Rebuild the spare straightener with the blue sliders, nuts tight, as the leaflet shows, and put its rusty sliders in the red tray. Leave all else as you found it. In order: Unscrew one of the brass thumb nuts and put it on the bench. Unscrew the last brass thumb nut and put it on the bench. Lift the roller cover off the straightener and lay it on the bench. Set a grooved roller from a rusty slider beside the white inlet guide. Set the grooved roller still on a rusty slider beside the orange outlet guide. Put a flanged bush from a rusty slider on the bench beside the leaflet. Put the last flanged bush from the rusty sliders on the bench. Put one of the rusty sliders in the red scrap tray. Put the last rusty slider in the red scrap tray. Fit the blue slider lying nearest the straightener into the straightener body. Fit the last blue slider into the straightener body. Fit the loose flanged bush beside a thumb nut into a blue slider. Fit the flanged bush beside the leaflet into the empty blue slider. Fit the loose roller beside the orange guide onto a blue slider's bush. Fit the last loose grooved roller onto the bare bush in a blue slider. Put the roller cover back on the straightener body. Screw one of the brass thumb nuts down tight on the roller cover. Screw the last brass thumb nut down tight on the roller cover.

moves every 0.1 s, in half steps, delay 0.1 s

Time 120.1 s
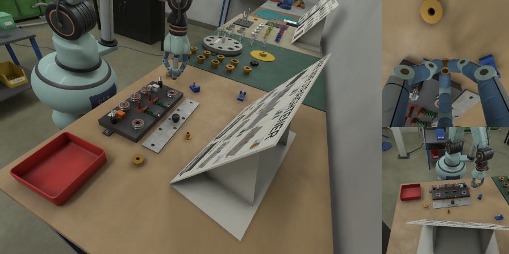C543 R496594421499600500589501455008t500488647i510506646m489506647e433470429

R500526500
R498518500
R500514500
R500508500
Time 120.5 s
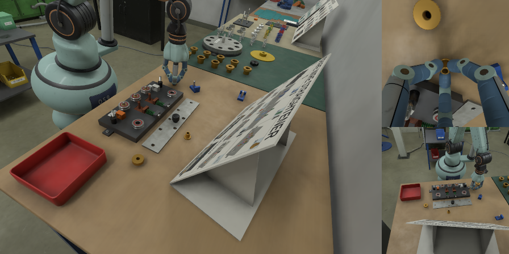C543 R496600422500600500589500455008t500488647i510506646m489506647e438472428

hold
hold
Rt500503499i497499499m504498499
Rt500499500i500499500m501500500
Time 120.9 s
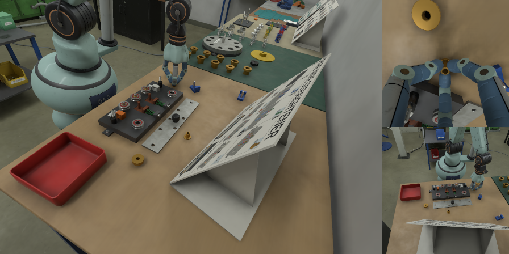C543 R496600422500600500589500455008t500488647i510506646m489506646e438472428

R500500500t500498500i502501500m498501500
Rt500496500i504502500m496502500
Rt500494500i506503500m494503500
Ri505503500m495503500
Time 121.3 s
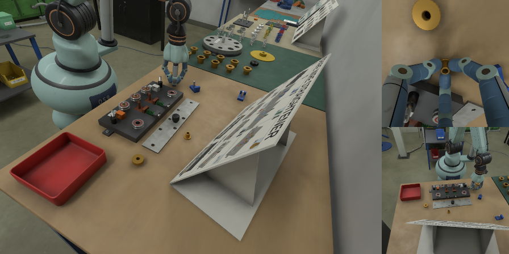C543 R496600422500600500589500455014t500485647i513507646m487507647e438472428

Rm497502500
Rm499501500
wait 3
R500498500
R500490500
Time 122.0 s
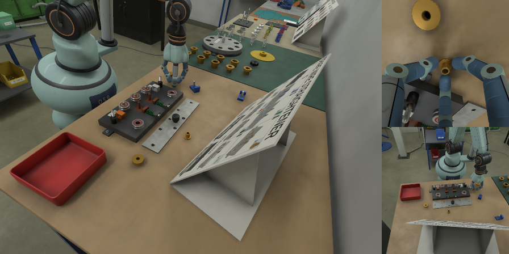C543 R496600422500600500589500455023t500481647i517510647m483510647e438472428

R500476500
R498464500
R496454496
R493448484
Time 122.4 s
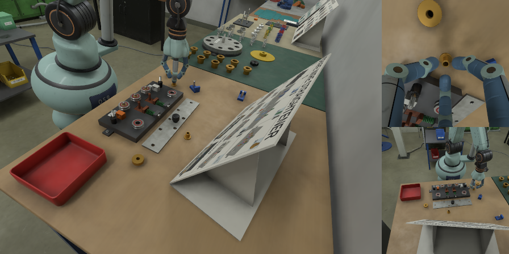C543 R496594422500600500590500455023t500481647i517510647m483510647e434471428

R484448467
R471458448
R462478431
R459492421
